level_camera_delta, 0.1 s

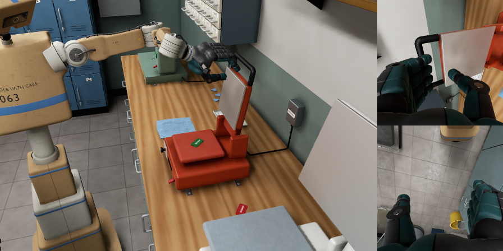R -658 788 502, 0 100 0, 90 0 44, 156, tips 0 -96 181, 43 93 184, 14 93 184, -14 93 184, -43 93 184. L 148 498 1172, 81 48 33, -50 87 -3, 40, tips 0 35 180, 43 -31 184, 14 -31 184, -14 -31 184, -43 -31 184. Camera 1002, -1 55 83, 100 1 0

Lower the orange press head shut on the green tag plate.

R500500500500500500500 L525464511497495476501t500501500i500500500m500500500r500500500l500500500
